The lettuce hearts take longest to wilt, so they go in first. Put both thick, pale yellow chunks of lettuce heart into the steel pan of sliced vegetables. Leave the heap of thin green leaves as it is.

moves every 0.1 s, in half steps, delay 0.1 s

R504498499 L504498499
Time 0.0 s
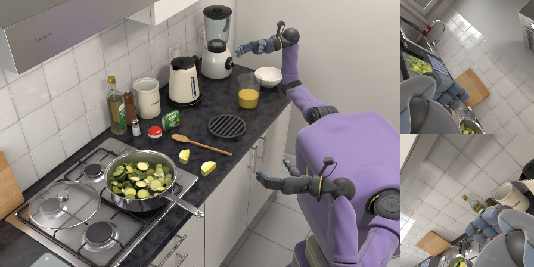C539 R546709642445504417422531553083t517489604i526592607m507592607e604773678 L551722487445506583583493556083t517511604i526408607m507408607e601774414

R506490499 L504492499e506492497
R508476501e491482497 L506476499e513474494
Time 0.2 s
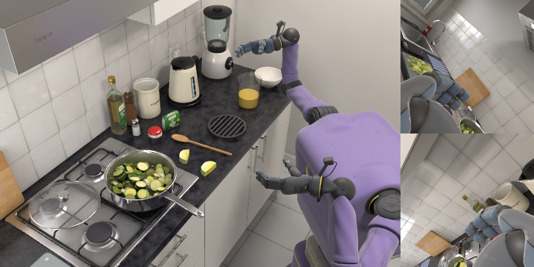C539 R546709642445504417422532553083t517489604i526592607m507592607e604772678 L551722487445506583583493556083t517511604i526408607m507408607e602774414

R508460501500500502500e489468496 L508458499500500502500e519458495
R506450499e493458497 L506450499e520450497
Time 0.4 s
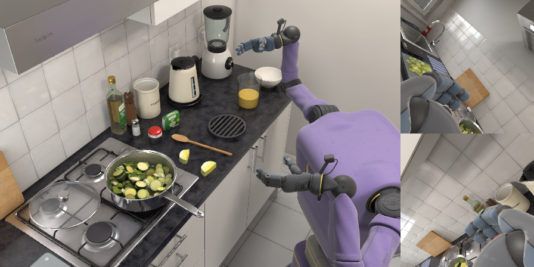C539 R547704642445504417421531553083t517489604i526592607m507592607e602769677 L551718487445506583583494556083t517511604i526408607m507408607e603769414

R502452500e496456499 L502452498e518452499
R500462498e495464497 L500462498e516460500
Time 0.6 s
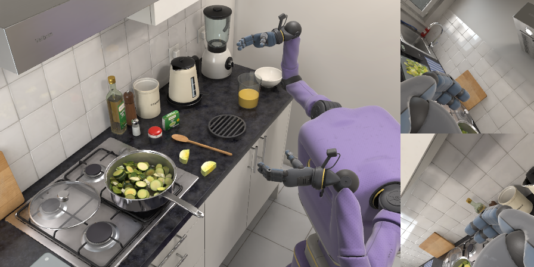C539 R547699642445504417421531553083t517489604i526592607m507592607e602764677 L551712487445506583583494556083t517511604i526408607m507408607e605763414

R498476498e491478495 L498478498e516474500
R498492498e489492494 L498494498500500498500
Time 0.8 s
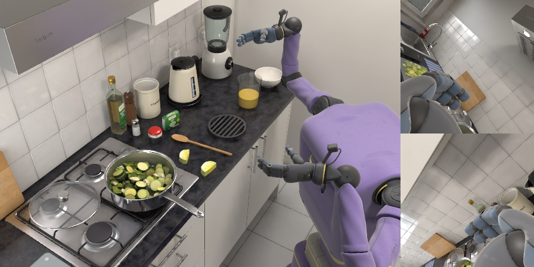C539 R547696642445504417421531553083t517489604i526592607m507592607e601761677 L551710487445506583583494556083t517511604i526408607m507408607e607760413

R500498498
hold
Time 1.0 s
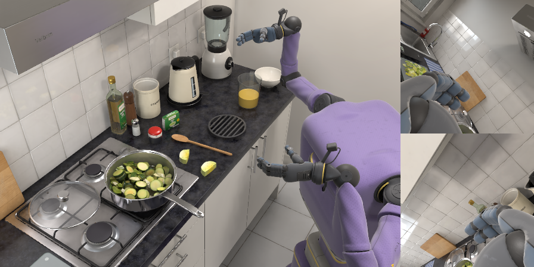C539 R546697641445504416421531553083t517489604i526592607m507592607e600761676 L550710487445507583583493556083t517511604i526408607m507408607e608760413

hold
hold
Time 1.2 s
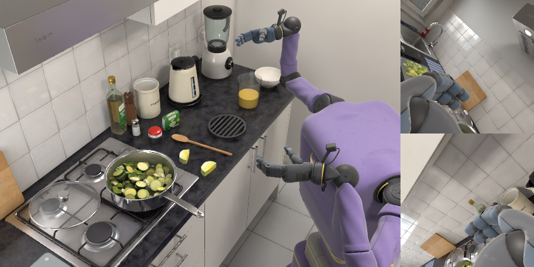C539 R546697642445504416421531553083t517489604i526592607m507592607e600761676 L550710487445507583583493556083t517511604i526408607m507408607e608760413

R504496499
R497500496502500500500
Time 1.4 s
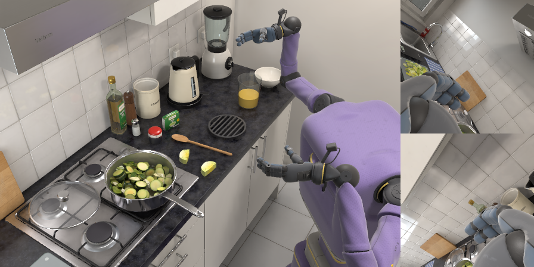C539 R546697642445504416421531553083t517489604i526592607m507592607e600761676 L551710487445507583583493556083t517511604i526408607m507408607e608760413

R487504494504498499500
R474510492506494499500
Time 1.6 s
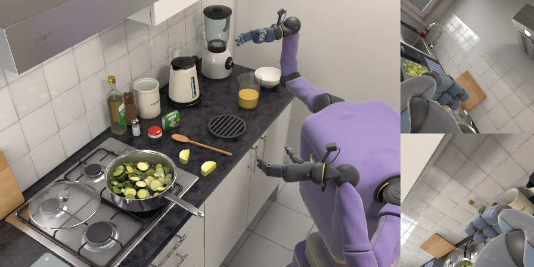C539 R545697641446505416421530553083t517489604i526592607m507592607e600761676 L551710487445507583583493556083t517511604i526408607m507408607e608760413

R462518490510492498500
R451526485512492500500
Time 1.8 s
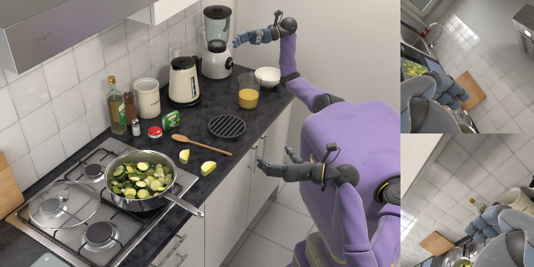C539 R540700640448509415420529552083t517489604i526592607m507592607e600762676 L551710487445507583583493556083t517511604i526408607m507408607e608760413

R441536483516490502500e487510494
R432546478518488501500e485514492
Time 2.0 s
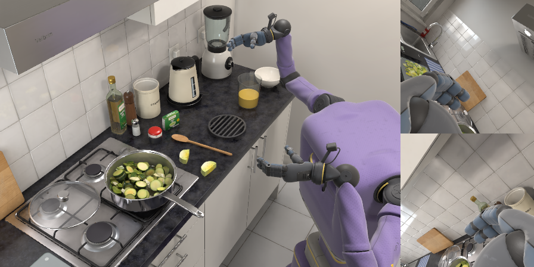C539 R534704638452514414418526550083t517489604i526592607m507592607e599763676 L551710487445507583583493556083t517511604i526408607m507408607e608760413

R426556477518486501500e489512494
R421568476520486501500e493514495
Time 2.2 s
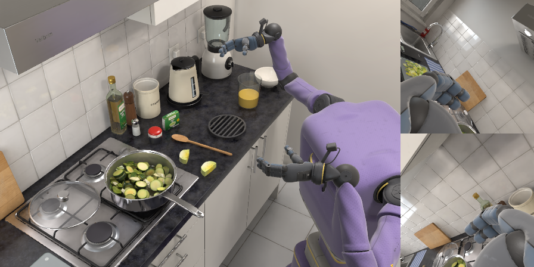C539 R525710635456520412415522547083t517489604i526592607m507592607e598764675 L550710487445507583583493556083t517511604i526408607m507408607e607760413

R419582474523486503500e491518493
R421594474525486504500
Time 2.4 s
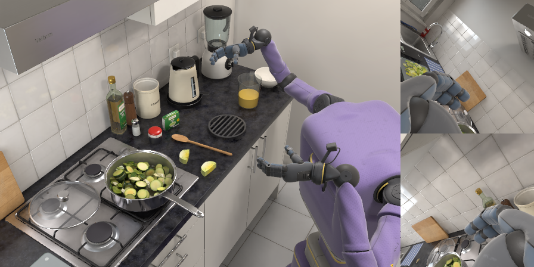C539 R516720633461527412412517544083t517489604i526592607m507592607e597766674 L551710487445507583583493556083t517511604i526408607m507408607e608760413

R425604473527486502500
R431612472527486502500e493516493
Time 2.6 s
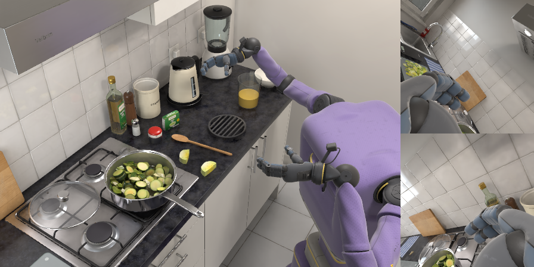C539 R508732630466536413409512541083t517489604i526592607m507592607e596768673 L550710487445507583583493556083t517511604i526408607m507408607e607760413

R441618473527486504500e495518493
R450626475527486506500e493520491
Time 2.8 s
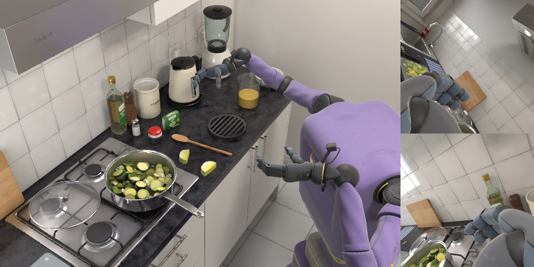C539 R501745627470544415407507536083t517489604i526592607m507592607e595770672 L551710487445507583583493556083t517511604i526408607m507408607e608760413

R458626478527488504500e493518491
R466624479527488504500e493518491
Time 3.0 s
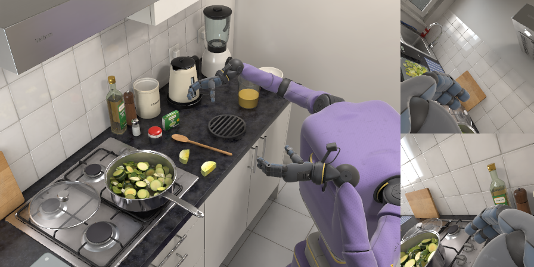C539 R496760624474552419405502532083t517489604i526592607m507592607e595772672 L551710487445507583583493556083t517511604i526408607m507408607e608760413

R477614481527488504500e493516491
R485606484525488504500e495516493
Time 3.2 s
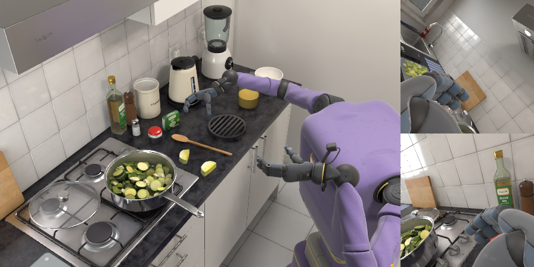C539 R493773622477560423404498527083t517489604i526592607m507592607e594773671 L550710487445507583583493556083t517511604i526408607m507408607e608760413

R494592487521488503500e495514493
R498580490516490502500e497514494
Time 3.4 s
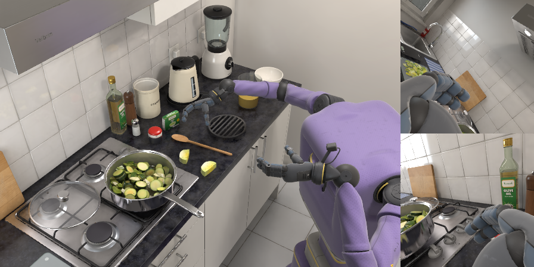C539 R492784621480566427403495522083t517489604i526592607m507592607e594775670 L551710487445507583583493556083t517511604i526408607m507408607e608760413

R501562494514492502500e497510494
R503546495510494502500e497510494
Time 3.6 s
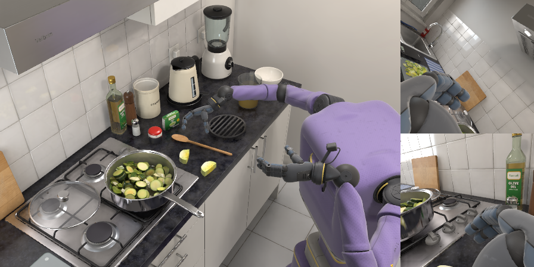C539 R492792620482569430402493519083t517489604i526592607m507592607e594776670 L551710487445507583583493556083t517511604i526408607m507408607e608760413

R503526495507498503500e497506496
R504510497
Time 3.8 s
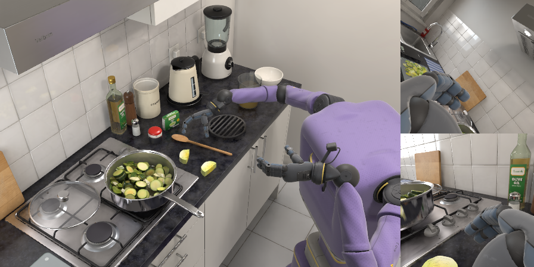C539 R492796620482571432402491517083t517489604i526592607m507592607e594776670 L551710487445507583583493556083t517511604i526408607m507408607e608760413

R502498500502500500500
hold
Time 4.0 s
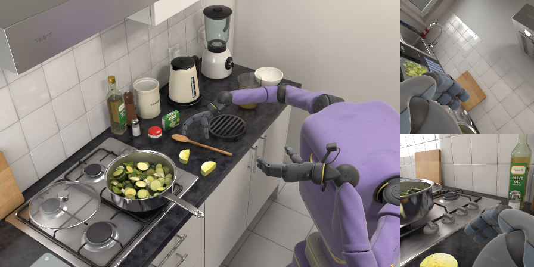C539 R492796620482571432402491517083t517489604i526592607m507592607e594776670 L551710487445507583583493556083t517511604i526408607m507408607e608760413

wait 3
R504496497
R506494497
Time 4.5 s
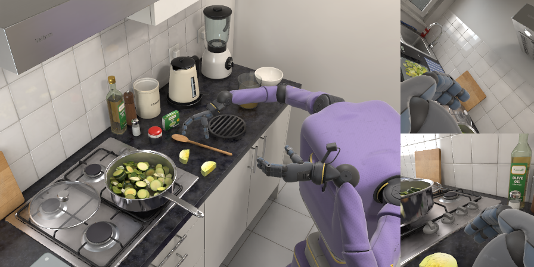C539 R492796620482571432402491517083t517489604i526592607m507592607e594776670 L551710487445507583583493556083t517511604i526408607m507408607e608760413

R506494499
hold
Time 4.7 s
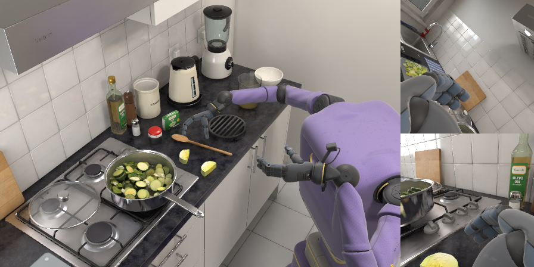C539 R492795619482571432402491517083t517489604i526592607m507592607e594776670 L551710487445507583583493556083t517511604i526408607m507408607e608760413

hold
hold
R489504492t500511501i500488500m500488500
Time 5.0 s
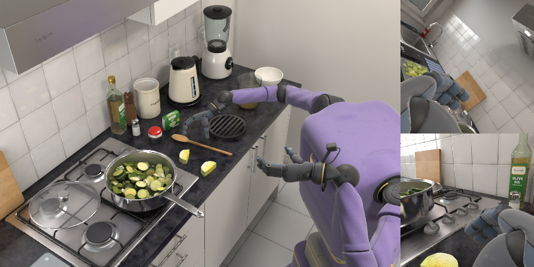C539 R492795620482571432402491517083t517489604i526592607m507592607e594776670 L551710487445507583583493556083t517511604i526408607m507408607e608760413

R471512482
R459522470t500512501i500488500m500488500
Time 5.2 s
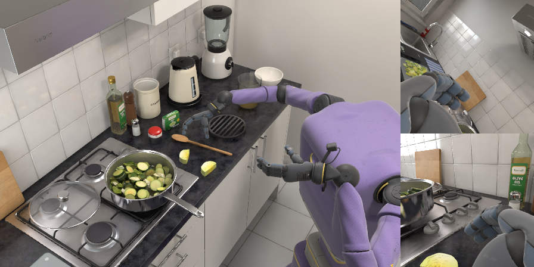C539 R490796618482571432402491517077t517494605i526587607m507587607e591779667 L551710487445507583583493556083t517511604i526408607m507408607e608760413

R456530464t500505500i500496500m500496500
R462536463m500499500
